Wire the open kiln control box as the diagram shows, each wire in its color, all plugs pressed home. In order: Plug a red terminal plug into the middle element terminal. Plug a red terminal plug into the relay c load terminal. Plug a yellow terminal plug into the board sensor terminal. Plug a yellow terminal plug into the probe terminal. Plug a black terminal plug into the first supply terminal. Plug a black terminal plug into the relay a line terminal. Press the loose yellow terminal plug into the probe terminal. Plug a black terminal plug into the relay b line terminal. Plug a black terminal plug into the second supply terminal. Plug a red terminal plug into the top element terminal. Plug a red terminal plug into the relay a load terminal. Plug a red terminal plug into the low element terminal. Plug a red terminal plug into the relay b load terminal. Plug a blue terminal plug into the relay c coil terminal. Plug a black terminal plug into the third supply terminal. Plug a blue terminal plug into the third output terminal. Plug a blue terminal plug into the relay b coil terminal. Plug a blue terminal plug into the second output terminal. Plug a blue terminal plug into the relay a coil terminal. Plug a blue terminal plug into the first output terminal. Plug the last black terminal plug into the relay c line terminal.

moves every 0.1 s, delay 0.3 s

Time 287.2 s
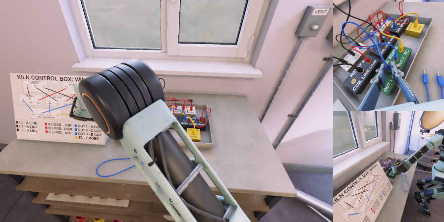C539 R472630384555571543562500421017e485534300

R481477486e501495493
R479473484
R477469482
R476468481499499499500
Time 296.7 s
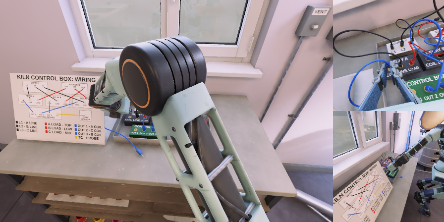C539 R452625404506574567600501491011e498526302

R500504500
R500504500
R500503500
hold
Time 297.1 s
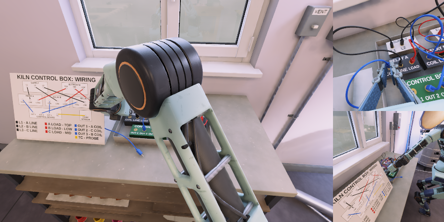C539 R452627404506574567600501491011e497527303

hold
R500505500
R500508500
R500511500
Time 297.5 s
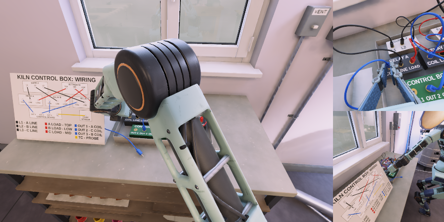C539 R452627404506574567600501491011e497527303

R500512500
R500513500
R500514501
R500514501
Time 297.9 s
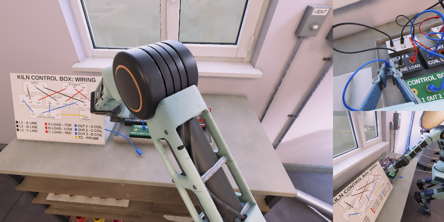C539 R452629404506573568600501490011e496528303

R500510500
R500506500
R500501500
R500500500
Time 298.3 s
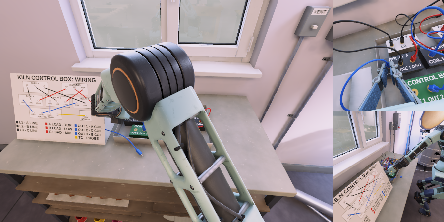C539 R452630404506573568600501491011e495528303

R500499500
R500498500
hold
hold
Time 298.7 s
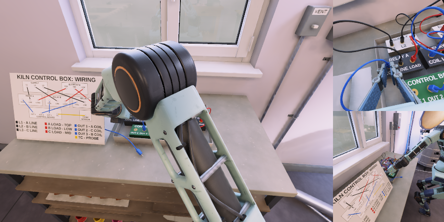C539 R452630404506574567600501491011e496528303

R500499500500500500510
R500500500500500500506
hold
R500500499
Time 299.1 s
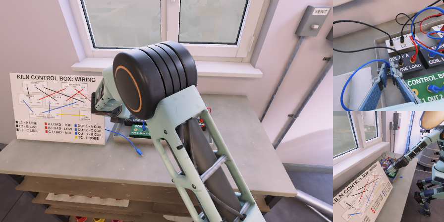C539 R452630404506574567600501491011e496528303

R500497496
R500493493
R499486488
R498481483
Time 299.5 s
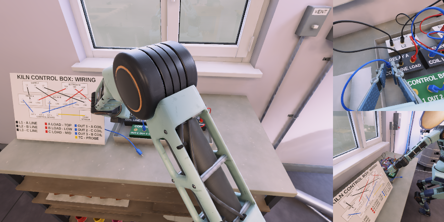C539 R452630404506574567600501491017e496527303

R497476478
R497472475
R497468471
R498467470499500499500
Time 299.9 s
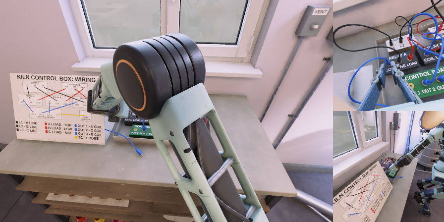C539 R452624399505574567600501491017e498524299

R500473474496497494500
R502480477492493488500
R505484478488488483500
R507487475486484479500
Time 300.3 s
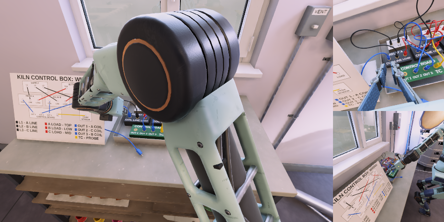C539 R451609385506574567600500492017e505515288

R510493475484483476500
R511499476483483476500
R512506479481484479500
R513509482478486484500
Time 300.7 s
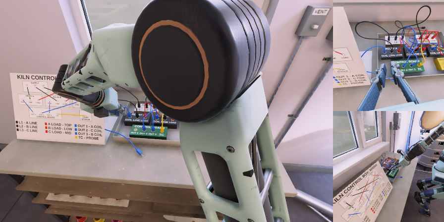C539 R453603375515582556596474513017e508513287

R513514485473489489500
R513518488469491493500
R512525491468492494500
R510530493468492494500
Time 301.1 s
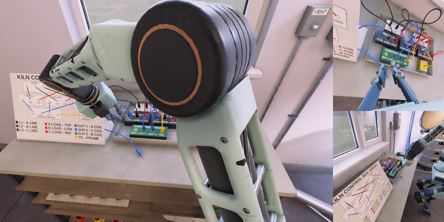C539 R459605366528589535579458544017e506517294

R508535495475494496500
R506536496483496497500
R504530496
R502523499498499500500
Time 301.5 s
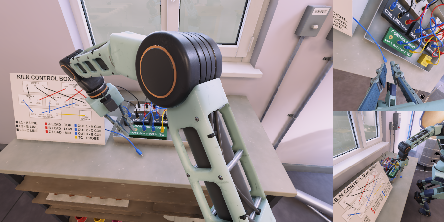C539 R463616362534594496569477569017e503530310

R502511499
R501503500500500500500
hold
hold
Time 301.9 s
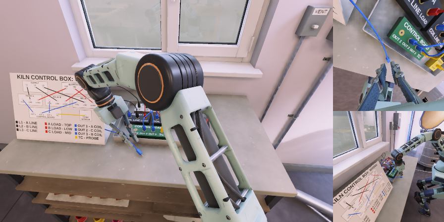C539 R465628361536592487567484573017e501535315

R502502500498497501510
R505504499496494502500e508501505
R506509499495493502500
R506513500495492502500
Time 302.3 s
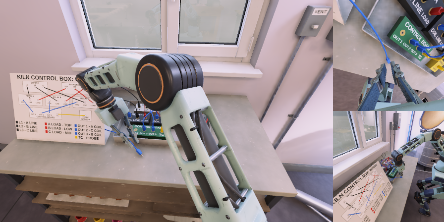C539 R465628361536592487566484573017e502535315

R504517499495492502500
R503519499495493502500
R501517499497496501500
R501514500
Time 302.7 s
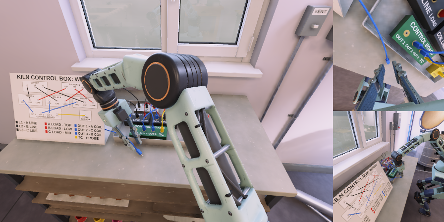C539 R467632361535592485558492581027e504536318

R501511500
R501509500
hold
hold
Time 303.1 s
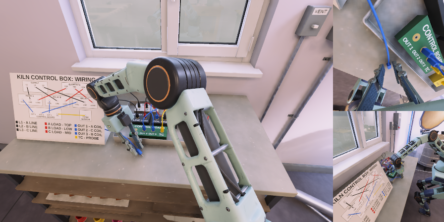C539 R468639361535592483554495584027e504539320

R500501500500500500473
R500500500
hold
hold
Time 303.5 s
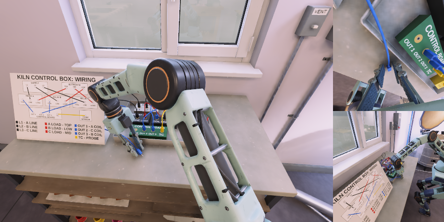C539 R468640361535592483554496584026e504539320

hold
hold
hold
R500491500
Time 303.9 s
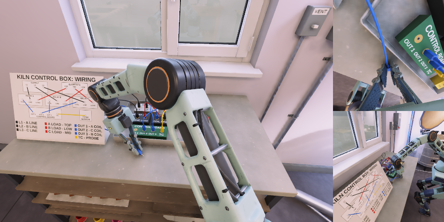C539 R468640361535592483554495584011e504539320

R500482500501501500500
R500475500505506499500
R500473500510512497500
R499471500514519495500
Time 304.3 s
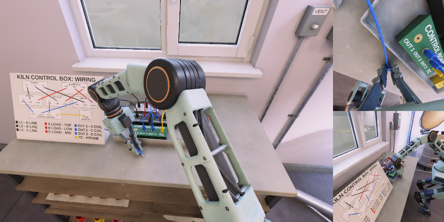C539 R468638361535592483554495584011e505537319

R499471501518523494500
R499473501520525494500
R499475502520525494500
R498477504519525493500
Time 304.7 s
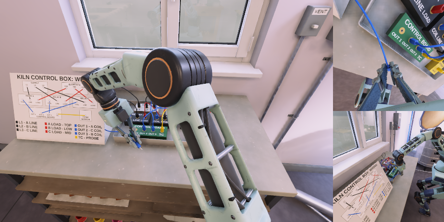C539 R468627361536593489567482572011e504532313

R497478506520525493500
R497481508520525494500
R497481510521525494500
R496483513521524495500
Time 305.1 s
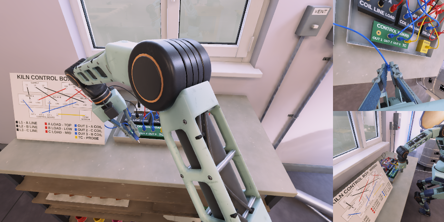C539 R467615362544590503586457529011e499527304

R495485514523523497500
R496489516525520500500
R495492518527517503500
R495499520528516504500
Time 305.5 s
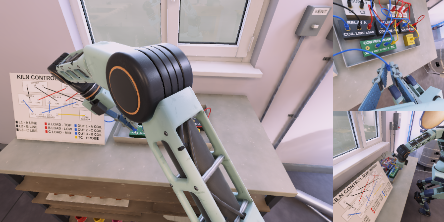C539 R466607367553584512584450481011e492529301

R495506521528516504500
R495516521528516504500e486508497
R495523521528515504500
R497530519521511503500
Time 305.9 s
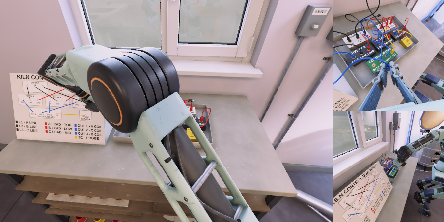C539 R464605375555578530576468443011e488529297

R497533513512507502500
R499529508506503501500
R499522504
R500511502
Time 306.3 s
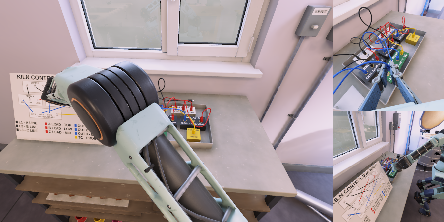C539 R462616383559568543563495422011e480537298

hold
hold
hold
hold
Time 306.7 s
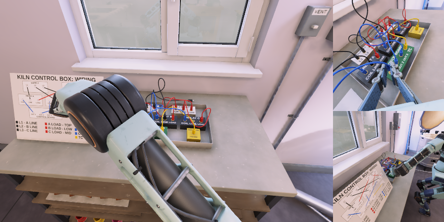C539 R461624385559567545562498421011e478540299

hold
R500501500
R500503499
R500505499500500501500
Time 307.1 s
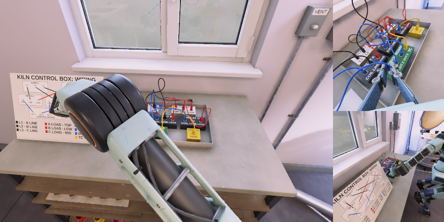C539 R461624385559567545562498421011e478540299

R499506500
R500505500
R500505500
R500504500
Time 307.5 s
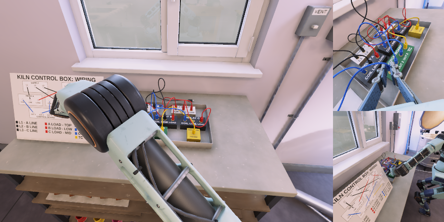C539 R461625384559567545562498421011e478540300

R500504500
R500504500
R500503500
hold
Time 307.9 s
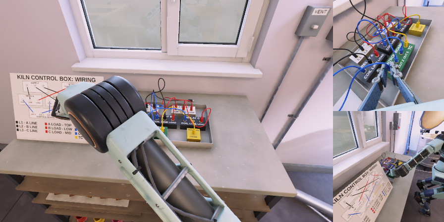C539 R461627385559568545562498421011e478541300

R500502500
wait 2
R500505500
R500509500
R500512500
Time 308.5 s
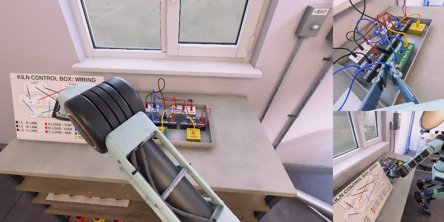C539 R461628385559567545562498421011e477541300

R500512500
R500513500
R500514500
R500512500
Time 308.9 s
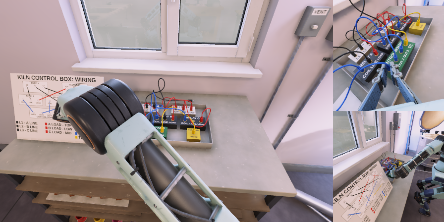C539 R461630385559567545562499421011e476542301

R499511500
R499507500
R500502500
R500500500
